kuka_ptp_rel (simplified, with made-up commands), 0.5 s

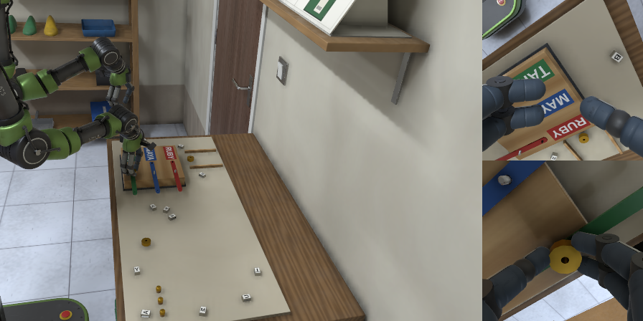R joints -42 8 80 14 -51 158, 432 129 79, -1 -1 -100, -52 -86 1, 18, tips 0 -18 145, 12 16 146, -12 18 146. L joints 18 -11 124 -21 -78 -147, 413 365 216, 3 -1 -100, 61 79 0, 26, tips 0 22 129, 12 -21 131, -12 -21 131. Torso joints 837. Base. Camera 344 -1264 957, 28 82 -51, 96 -27 10

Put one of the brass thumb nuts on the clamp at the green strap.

R: PTP_REL {A1 -0.08, A2 0.23, A3 -0.40, A4 -0.05, A5 0.00, A6 -0.31}
R: GRIP(2.8)
R: SET_thumb({thumb_x 0.0, thumb_y -4.0, thumb_z 2.0})
R: SET_index({index_x 0.0, index_y 3.1, index_z 1.6})
R: SET_middle({middle_x 0.0, middle_y 3.5, middle_z 2.0})
L: GRIP(26.4)
